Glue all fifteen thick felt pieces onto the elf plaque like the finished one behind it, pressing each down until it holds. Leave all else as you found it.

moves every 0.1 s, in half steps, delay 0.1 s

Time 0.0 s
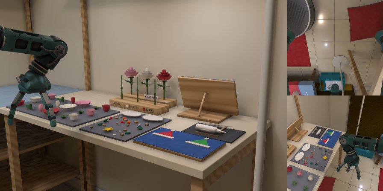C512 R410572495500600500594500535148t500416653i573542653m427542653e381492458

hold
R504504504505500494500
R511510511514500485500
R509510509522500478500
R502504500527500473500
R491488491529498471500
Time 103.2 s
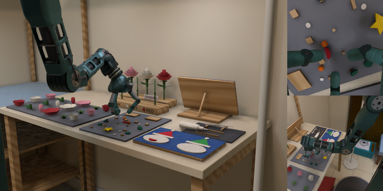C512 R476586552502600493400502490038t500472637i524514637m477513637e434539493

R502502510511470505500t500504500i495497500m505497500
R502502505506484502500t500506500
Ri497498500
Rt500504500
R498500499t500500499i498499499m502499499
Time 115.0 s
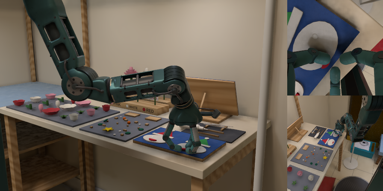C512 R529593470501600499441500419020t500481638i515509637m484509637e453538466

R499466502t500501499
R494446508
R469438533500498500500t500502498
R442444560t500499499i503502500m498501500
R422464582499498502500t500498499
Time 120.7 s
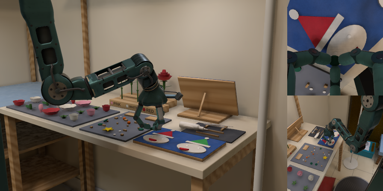C512 R506589506500600500444500417015t500483636i513508636m486508636e434542473

R498530499m506496496
R500520500m506496496
R500514500501500498500m506496496
R500508500
Rt500504498i496497498m504497497
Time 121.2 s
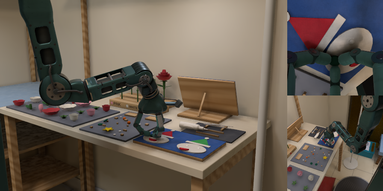C512 R506594506501600500444500417015t500483636i513508636m486508636e433543472

R500504500t500501499i499499499m501499499
Rt500499500i501500500m499500500
Rt500498500i501501500m499501500
Rt500497500i502501500m498501500
Rt500497500i503502500m497502500
Rt500497500i504502500m496502500
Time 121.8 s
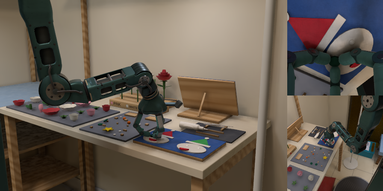C512 R506594506501600500444500417018t500481636i514508636m485509636e433543472

Rm496502501
R500498500
R499492502m498501501
R498484506
R492486520
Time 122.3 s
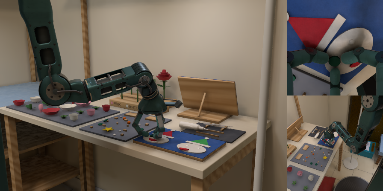C512 R506593506500600500444500417026t500479636i518510636m481511636e433543472

R484492532m501500500
R487502525
R495508511
R500510500t500500501
R501508498
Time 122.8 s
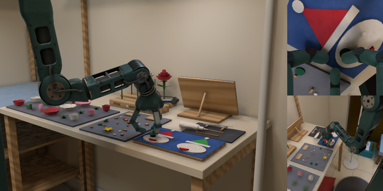C512 R504593511500600500444500417025t500478636i518510636m482511636e432543473

R501508498
Ri501500501
hold
R500504500i502501502
Ri502501503
hold
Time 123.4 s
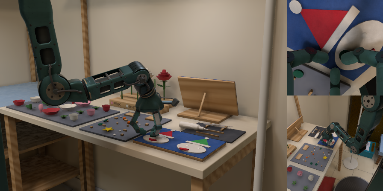C512 R504593510501600500444500417025t500478637i517510635m482511636e432543473

hold
R499500502i503502504
R499494502
R499490502
R500486500
R500470500i500500499
R494452504500496500500i499499498
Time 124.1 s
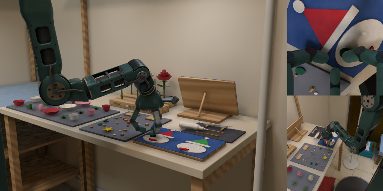C512 R504588511501600500444500417027t500478637i520511638m482511636e432543473

R471442523500478500500
R442444545499458502500t500501500i499499499
R420464562499442502500
R408484570500432500500
R403498572500430500500
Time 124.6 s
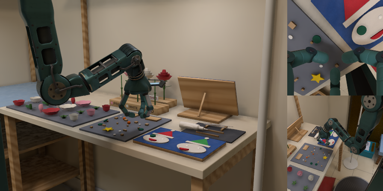C512 R486579524501600500485500401025t500479637i518511637m482511636e430543473

R404500575499430502500
R404508575501428503500
R406516575501428503500
R410526571501432503500
R417530565501438503500
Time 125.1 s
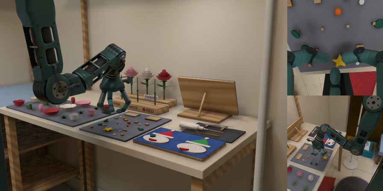C512 R464582541501600499540499408025t500479637i518511637m482511636e430543477

R436530549501450503500
R456524534501464503500
R477514519502482501500
hold
hold
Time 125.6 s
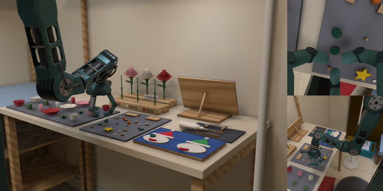C512 R454587549501600500563500423025t500479637i518511637m482511636e431542480

R501500498499500502500
hold
hold
R501518503
R499536502
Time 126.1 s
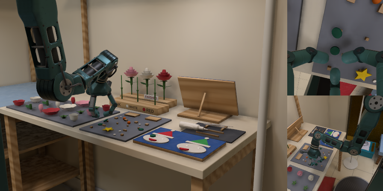C512 R454589549500600500563500423025t500479637i518511637m482511636e431542480

R500540500500498500500
R500534500
R500524500
R498516499
R500508500
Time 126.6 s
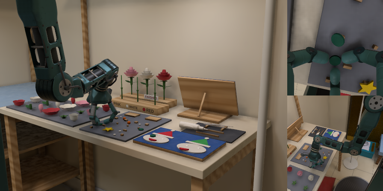C512 R454596549500600500564500423025t500479637i518511637m482511636e431542479

R500504500
hold
Rt500502500i497499500m502499500
Rt500505500i496497500m504498500
hold
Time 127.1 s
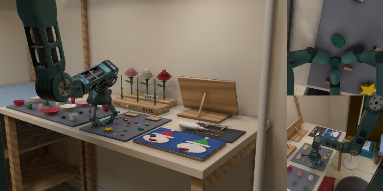C512 R454596549500600500564500423020t500482637i516509637m484509636e431542479

Rt500504500i495497500m504498500
Rt500504500i496497500m504498500
Rt500500499i499499499m501499499
Rt500501498i496498497m504498497
Rt500502497i496498496
hold
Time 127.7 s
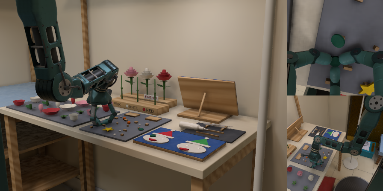C512 R454596549500600500564500423016t500484636i514508637m486508636e431542480

Rt500502499
hold
Ri495497497m505497497
Rt500503499
R500498500t500503498m506497496
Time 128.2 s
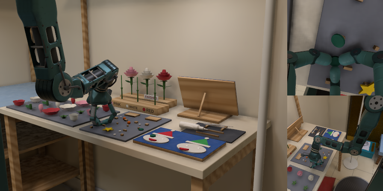C512 R454596549500600500564500423015t500484636i514508636m486508636e431542479

R500476500m505497497
R503450497500504500500t500502499i496497498m504497498
R522424483501516498500i496498498m503498498
R545416465500532500500
R570438442500548500500i497498498
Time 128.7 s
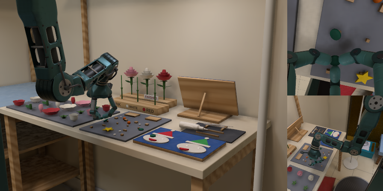C512 R457584547501600500558500419015t500484636i514508636m486508636e431542479

R589470427500558500500
R599492418500564500500m502498498
R602498417498566499500
R602500417498566499500m502498498
R602502417498566499500t500501499
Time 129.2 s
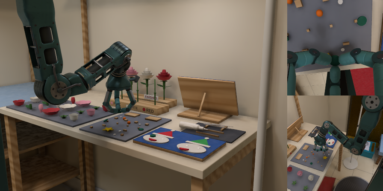C512 R480578527500600500509500400015t500484636i514508636m486508636e431543474

R602508417499566497500i498498498
R601516419499564497500i498498498
R598524422498562499500i498498498
R591530427498560499500i498498498
R572530441499548497500i498498498
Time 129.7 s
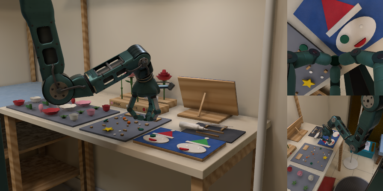C512 R507582505499600501449500414015t500484636i514508636m486508636e437542473

R552524459499534497500i498498498
R526514478499518497500i498498499m502498499
R509504493i498498499m502498499
Ri498498499m502498499
R502500501498500499500i498498498m502498498
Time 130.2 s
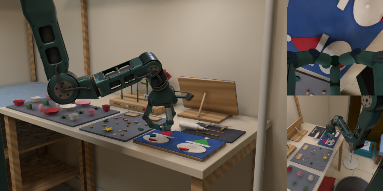C512 R514585499500600500436500423015t500484636i514508636m486508636e439542473

Ri498498498m502498498
Ri498498498m502498498
R500504500t500502499i497497498m503497498
R500518500t500504498i495496497m505496497
R500532500i495495496m505496496
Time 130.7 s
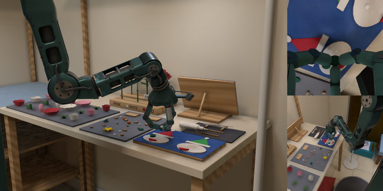C512 R514587499500600500436500423015t500484636i514508636m486508636e439542473

R500536500i495495496m505496496
R500530500i495495496m505496496
R500520500i495495496m505495496
R500512500i495495496m505495496
R500508500i495495496m505495496
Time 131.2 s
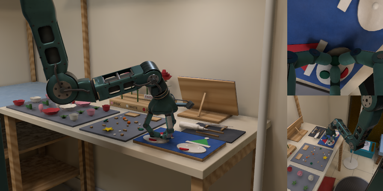C512 R514593499500600500436500423015t500484636i514508636m486508636e439542473

Rt500503498i496496497m504496497
R500504500t500501499i499499499m501499499
Rt500499500i501500500m499500500
Rt500498500i501501500m499501500
Rt500497500i502501500m498501500
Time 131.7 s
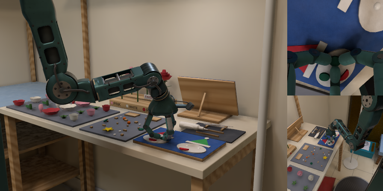C512 R515594499500600500436500423016t500483636i514508636m486508636e439542473

Rt500497500i503502500m497502500
Rt500497500i503502500m497502500
hold
R500498500
R502492501
